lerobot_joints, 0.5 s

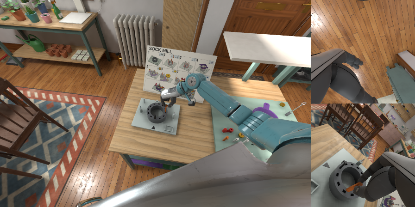R joints 22 32 -24 83 64 -62 -47, 469 -232 910, 2 2 -100, 56 83 3, 1, tips 15 34 124, 16 56 125, 7 44 63. L joints -45 15 -1 66 2 -56 -1, -258 381 718, -95 20 -25, -27 -9 96, 96, tips 15 12 123, 21 -106 124, 4 -106 125. Torso joints 457. Base. Head -21 54. Camera 96 -26 1504, 55 -21 -81, -36 -93 0
{"right_j1.pos": 21.9, "right_j2.pos": 32.3, "right_j3.pos": -23.6, "right_j4.pos": 83.4, "right_j5.pos": 63.7, "right_j6.pos": -62.0, "right_j7.pos": -47.0, "right_grip.pos": 2, "right_thumb_x.pos": 15.2, "right_thumb_y.pos": 33.6, "right_thumb_z.pos": 124.0, "right_index_x.pos": 16.1, "right_index_y.pos": 55.7, "right_index_z.pos": 125.4, "right_middle_x.pos": 6.8, "right_middle_y.pos": 44.5, "right_middle_z.pos": 63.0, "left_j1.pos": -45.5, "left_j2.pos": 14.6, "left_j3.pos": -1.0, "left_j4.pos": 66.2, "left_j5.pos": 2.0, "left_j6.pos": -56.3, "left_j7.pos": -0.5, "left_grip.pos": 100, "left_thumb_x.pos": 15.2, "left_thumb_y.pos": 12.0, "left_thumb_z.pos": 123.1, "left_index_x.pos": 21.2, "left_index_y.pos": -105.7, "left_index_z.pos": 124.2, "left_middle_x.pos": 4.1, "left_middle_y.pos": -106.2, "left_middle_z.pos": 125.3, "t1.pos": 456.7, "forward.pos": 0.0, "left.pos": 0.0, "turn_left.pos": 0.0, "pan.pos": -20.9, "tilt.pos": 54.0}

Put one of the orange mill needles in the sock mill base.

{"right_j1.pos": 22.3, "right_j2.pos": 31.8, "right_j3.pos": -24.6, "right_j4.pos": 83.3, "right_j5.pos": 61.2, "right_j6.pos": -62.7, "right_j7.pos": -43.9, "right_grip.pos": 0, "right_thumb_x.pos": 16.3, "right_thumb_y.pos": 45.8, "right_thumb_z.pos": 119.6, "right_index_x.pos": 18.2, "right_index_y.pos": 43.0, "right_index_z.pos": 120.4, "right_middle_x.pos": 6.8, "right_middle_y.pos": 44.6, "right_middle_z.pos": 63.0, "left_j1.pos": -45.5, "left_j2.pos": 14.6, "left_j3.pos": -1.0, "left_j4.pos": 66.2, "left_j5.pos": 2.0, "left_j6.pos": -56.3, "left_j7.pos": -0.5, "left_grip.pos": 100, "left_thumb_x.pos": 15.2, "left_thumb_y.pos": 12.0, "left_thumb_z.pos": 123.1, "left_index_x.pos": 21.2, "left_index_y.pos": -105.7, "left_index_z.pos": 124.2, "left_middle_x.pos": 4.1, "left_middle_y.pos": -106.2, "left_middle_z.pos": 125.3, "t1.pos": 456.7, "forward.pos": 0.0, "left.pos": 0.0, "turn_left.pos": 0.0, "pan.pos": -20.8, "tilt.pos": 54.0}
